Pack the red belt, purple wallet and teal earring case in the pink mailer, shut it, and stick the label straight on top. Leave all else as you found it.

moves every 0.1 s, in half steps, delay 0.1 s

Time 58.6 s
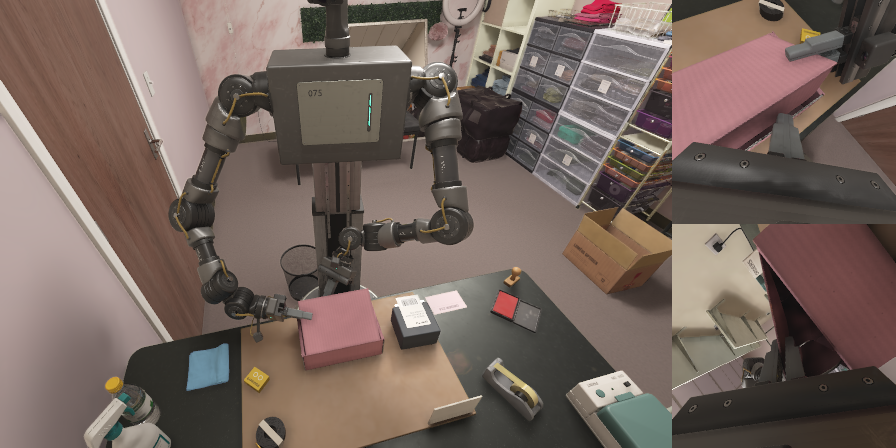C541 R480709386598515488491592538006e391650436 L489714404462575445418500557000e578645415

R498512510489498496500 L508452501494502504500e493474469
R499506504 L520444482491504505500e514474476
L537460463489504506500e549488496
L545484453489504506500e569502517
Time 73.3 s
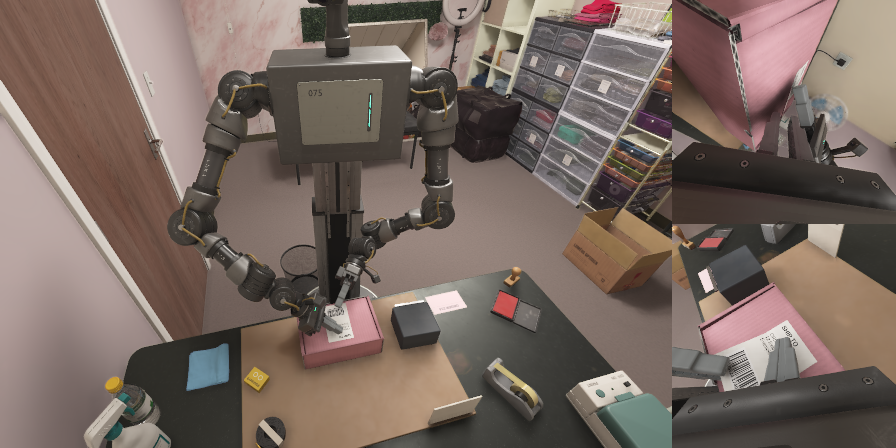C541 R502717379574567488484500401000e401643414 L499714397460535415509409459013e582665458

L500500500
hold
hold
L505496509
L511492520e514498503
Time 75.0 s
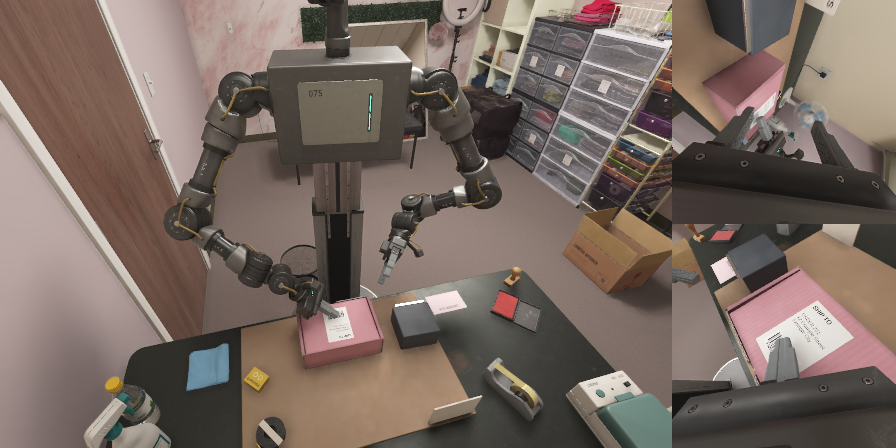C541 R498718395573567488484500401000e393645423 L537698412460535415509410458080e621651468

R494504519
R497504503
R503504482
R507504466
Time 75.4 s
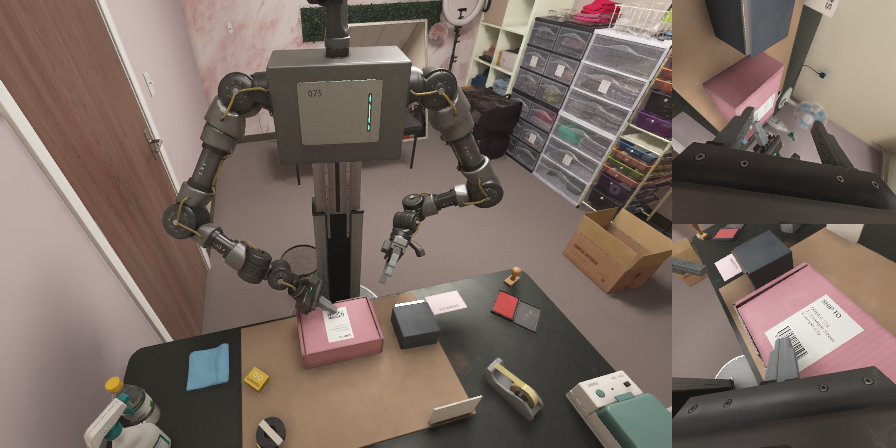C541 R498718396573567488484500401000e393645424 L537698412460535415509410458080e621651468

R509502456
R509502452
R509502450
R509502450
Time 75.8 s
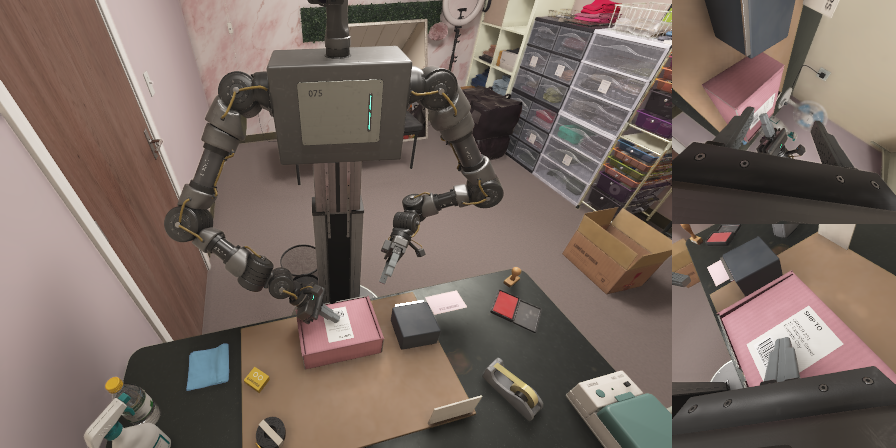C541 R500718386573567488484500401000e397644418 L537698412460535415509410458080e620651468

R509502450
R508502454
R508498464
R502490475500500500510
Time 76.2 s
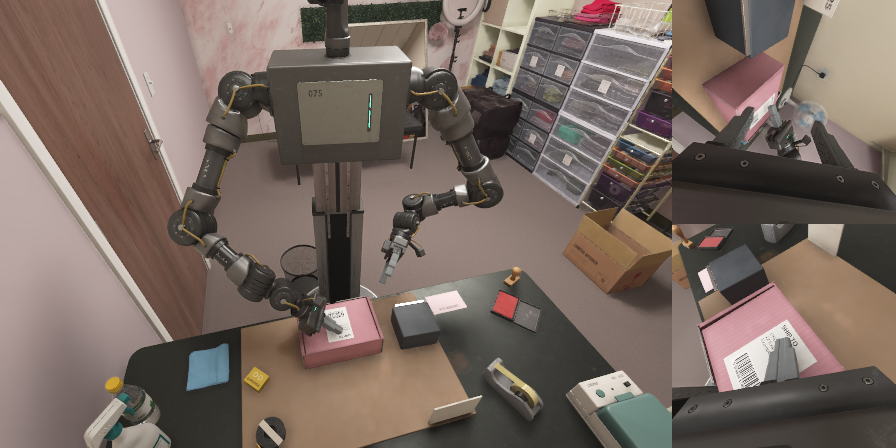C541 R502717377573567488484500401000e402643413 L537698412460535415509410458080e620651468

R490470487500500500509
R471450497500502500534
R445442504
R422446505500500500540
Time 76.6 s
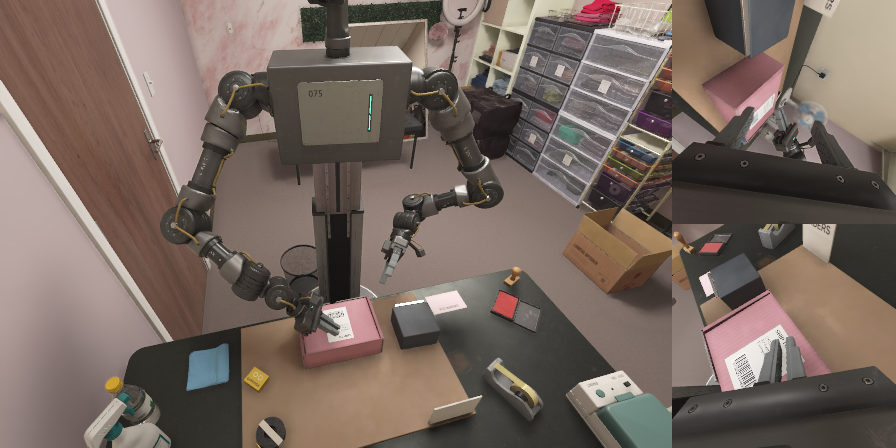C541 R498711376573567488483500401011e398640412 L537698412460535415509410458080e620651468

R408450504500498500540
R407454506501498498540
R423462503501500498533
R442472505
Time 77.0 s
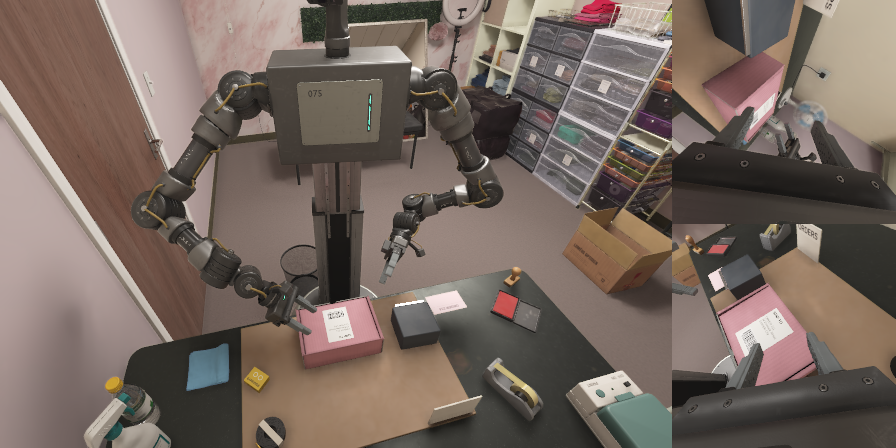C541 R478699377573567488483500401076e379629417 L537698412460535415509410458080e620651468

R469484503
hold
hold
hold
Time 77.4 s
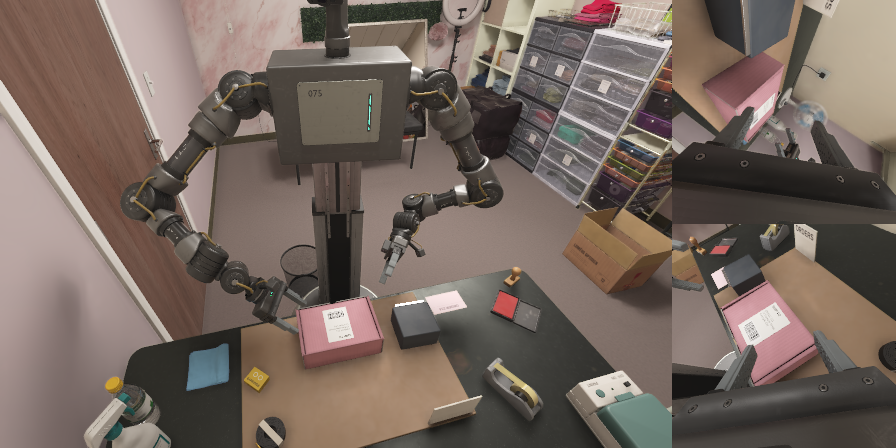C541 R474697377573567488484500401080e375626418 L537698412460535415509410458080e620651468

hold
hold
hold
hold
hold
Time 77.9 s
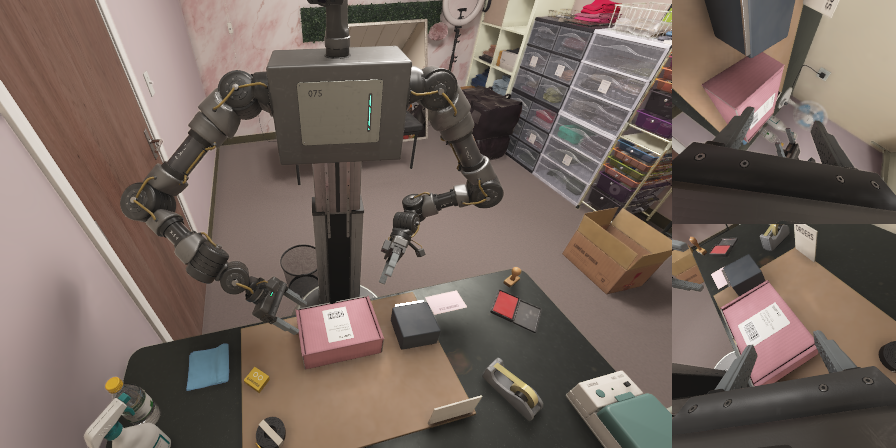C541 R474697377573567488484500401080e376626418 L537698412460535415509410458080e620651468

hold
hold
hold
hold
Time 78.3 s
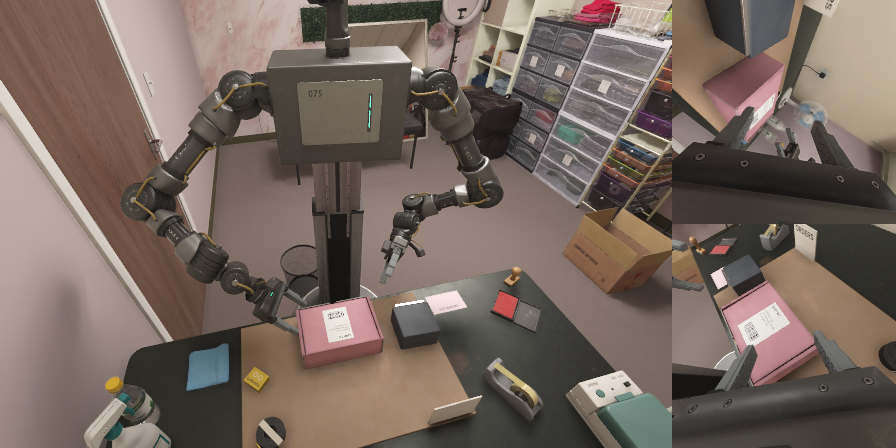C541 R474697377573567488484500401080e376626418 L537698412460535415509410458080e620651468

hold
hold
hold
hold
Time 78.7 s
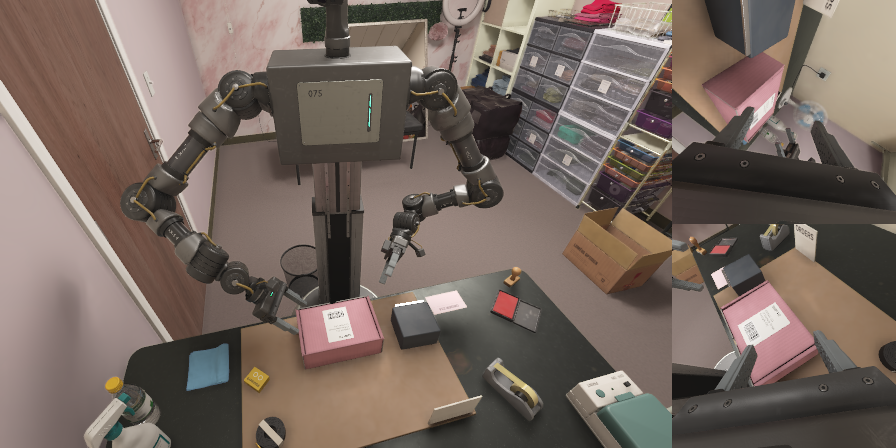C541 R474697377573567488484500401080e376626418 L537698412460535415509410458080e620651468

done
